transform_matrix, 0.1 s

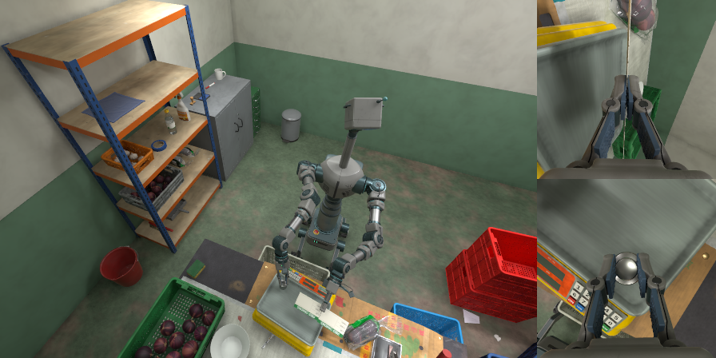R 790 -127 27, 48 28 -83, 51 -86 0, 23. L 852 95 54, 86 -14 -50, 49 -7 87, 0. Base. Camera 1323 -8 1419, -63 -24 -74, -36 93 0
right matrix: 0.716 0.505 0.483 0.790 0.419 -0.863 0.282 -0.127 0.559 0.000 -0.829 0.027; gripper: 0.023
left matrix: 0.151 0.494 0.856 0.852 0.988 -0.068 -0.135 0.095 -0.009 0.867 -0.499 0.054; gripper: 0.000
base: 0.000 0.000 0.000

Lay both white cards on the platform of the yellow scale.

right matrix: 0.715 0.505 0.483 0.789 0.419 -0.863 0.281 -0.128 0.559 0.001 -0.829 0.024; gripper: 0.000
left matrix: 0.151 0.478 0.865 0.864 0.988 -0.066 -0.136 0.090 -0.008 0.876 -0.482 0.046
